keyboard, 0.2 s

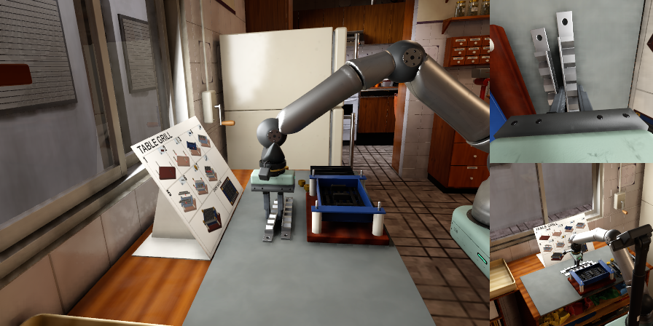R 60 385 791, 0 100 0, -98 0 21, 22. Base. Camera 410, -1 29 96, 100 5 0

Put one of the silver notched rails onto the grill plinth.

> r9 x7
